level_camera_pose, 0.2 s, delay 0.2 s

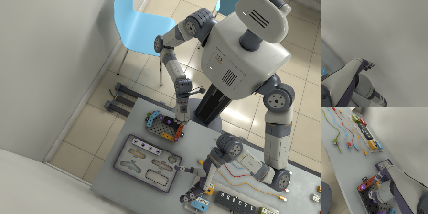R 202 1208 393, -2 100 -3, 11 -3 -99, 12, tips 15 27 124, 15 66 125, 6 44 75, -10 40 66, -21 39 60. L 131 871 43, -97 19 -13, -19 -35 92, 96, tips 15 12 123, 21 -106 124, 4 -106 125, -13 -107 122, -28 -104 102. Base. Camera 1312, 6 93 36, 100 -7 0
R551802348498600497511497401012t500500500i500500500m500500500r500500500l500500500 L533718261403519487481465592096t500500500i500500500m500500500r500500500l500500500 B500500500

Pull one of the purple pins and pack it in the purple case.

R553803349500600500510500401013t499499500i500501500
